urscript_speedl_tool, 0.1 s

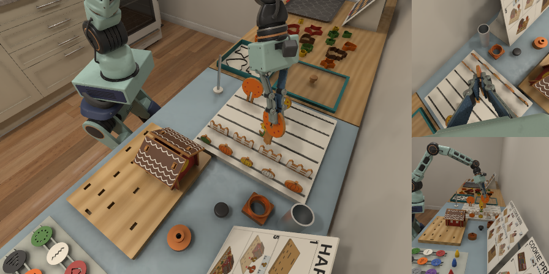R 183 393 373, 20 88 -43, -91 0 -41, 7. Base. Camera 609, 0 79 61, 100 0 0

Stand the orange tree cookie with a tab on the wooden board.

speedl(in_tool([0.045, 0.229, 0.018, -0.16, 0.03, 0.46]), a=5)
rq_move(242)
set_base([0.000, 0.000, 0.00])
